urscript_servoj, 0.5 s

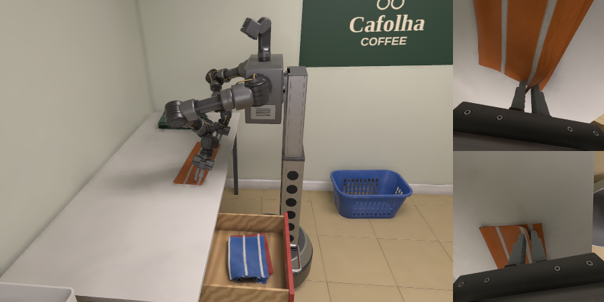R joints 73 30 -125 128 -63 -57 94, 363 -229 832, 34 0 -94, -94 0 -34, 12. L joints 80 9 -136 120 -77 -44 -57, 385 228 830, 33 24 -91, -94 0 -34, 12. Torso joints 826. Base. Camera -17 1600 1723, 15 -87 -46, -99 -15 -4
servoj([1.2789, 0.5245, -2.1883, 2.2279, -1.0956, -1.0015, 1.6349]) # right
rq_move(228) # right
servoj([1.3898, 0.1564, -2.3750, 2.0986, -1.3414, -0.7664, -0.9971]) # left
rq_move(227) # left
set_torso([0.826])
set_base([0.000, 0.000, 0.0000])

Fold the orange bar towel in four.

servoj([1.2830, 0.5149, -2.1889, 2.2282, -1.1120, -0.9641, 1.6547]) # right
rq_move(209) # right
servoj([1.3920, 0.2379, -2.3528, 2.1327, -1.2564, -0.8007, -1.1228]) # left
rq_move(209) # left
set_base([0.000, 0.000, 0.0003])
